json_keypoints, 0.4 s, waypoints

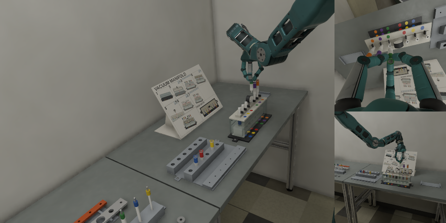R 564 -129 245, -1 0 -100, 28 96 0, 10, tips 0 -13 151, 12 7 151, -12 7 151. Base. Camera -405 653 674, 86 -29 -41, -38 -91 -15
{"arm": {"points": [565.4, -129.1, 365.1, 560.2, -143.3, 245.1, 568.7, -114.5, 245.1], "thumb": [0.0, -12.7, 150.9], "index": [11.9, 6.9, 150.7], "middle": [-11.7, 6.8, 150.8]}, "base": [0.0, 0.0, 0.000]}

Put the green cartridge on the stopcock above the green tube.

{"arm": {"points": [566.9, -132.5, 352.2, 563.1, -141.8, 232.2, 569.0, -122.6, 232.2], "thumb": [0.0, -2.9, 145.8], "index": [-0.9, -0.4, 142.7], "middle": [0.9, -0.4, 142.8]}, "base": [-0.2, 0.0, 0.000]}
